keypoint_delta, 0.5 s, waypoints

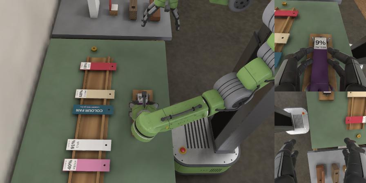R 119 719 821, -10 99 -9, -100 -9 4, 126, tips 18 -74 147, 18 74 147, -18 74 147, -18 -74 147. L 47 892 506, 0 72 70, 100 0 0, 34, tips 18 25 146, 18 -25 147, -18 -27 147, -18 27 147. Base. Camera 931, 2 84 55, 100 -3 0

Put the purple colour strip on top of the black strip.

R500500500499500500499500500r500500500 L500500500533501500467501499t500516500i500483500m500507496r500493495 B500500500
